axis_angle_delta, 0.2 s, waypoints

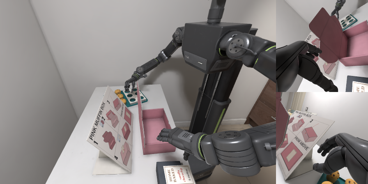R 475 -211 158, 29 57 -77, 82 27 50, 26, tips 12 20 105, 20 59 106, 5 59 106, -8 34 56, -18 33 50. L 442 364 265, 10 -24 -97, -39 89 -26, 81, tips 13 10 103, 18 -89 104, 3 -90 105, -11 -90 102, -24 -88 86. Base. Camera 622 591 661, -22 -82 -54, -96 28 -4

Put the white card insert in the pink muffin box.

right position: 0.0 -4.0 0.1; rotation: 0.00 1.00 0.08 6.3; gripper: 2.7; thumb: 0.0 0.0 0.0; index: 0.0 0.0 0.0; middle: 0.0 0.0 0.0; ring: 0.0 0.0 0.0; little: 0.0 0.0 0.1
left position: 0.0 0.0 0.0; thumb: 0.0 0.0 0.0; ring: 0.1 0.0 0.0; little: 0.0 0.0 0.0
base: 0.0 0.0 0.0
